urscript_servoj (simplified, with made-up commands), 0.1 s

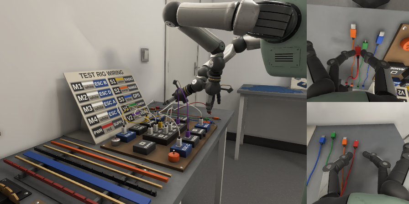R joints 87 -1 -126 81 -21 -47 -135, 675 130 48, 79 29 -54, 38 -92 7, 24, tips 0 -22 145, 23 102 129, 0 20 146, -23 103 129. L joints 103 22 -119 130 -64 -13 126, 382 90 61, 13 -2 -99, -37 93 -7, 10, tips 0 15 145, 23 -103 129, 0 -13 144, -23 -102 129. Torso joints 722. Base. Camera -238 940 317, 77 -60 -21, -61 -79 0
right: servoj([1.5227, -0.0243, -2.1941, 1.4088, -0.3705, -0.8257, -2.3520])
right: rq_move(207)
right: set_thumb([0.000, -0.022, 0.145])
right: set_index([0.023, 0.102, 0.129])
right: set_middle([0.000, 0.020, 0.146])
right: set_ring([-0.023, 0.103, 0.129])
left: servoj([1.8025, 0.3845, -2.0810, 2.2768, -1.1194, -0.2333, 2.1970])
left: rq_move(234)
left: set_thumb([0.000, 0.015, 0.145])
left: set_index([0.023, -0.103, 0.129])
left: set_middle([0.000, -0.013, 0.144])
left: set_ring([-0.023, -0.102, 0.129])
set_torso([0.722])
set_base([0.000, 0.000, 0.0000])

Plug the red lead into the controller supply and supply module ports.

right: servoj([1.5099, -0.0364, -2.2048, 1.3937, -0.3474, -0.8324, -2.3532])
right: set_middle([0.000, 0.019, 0.146])
right: set_ring([-0.023, 0.102, 0.129])
left: servoj([1.7928, 0.3335, -2.0915, 2.2837, -1.1458, -0.2971, 2.2605])
left: rq_move(255)
left: set_thumb([0.000, 0.001, 0.140])
left: set_middle([0.000, 0.004, 0.136])
set_base([0.000, 0.000, -0.0003])
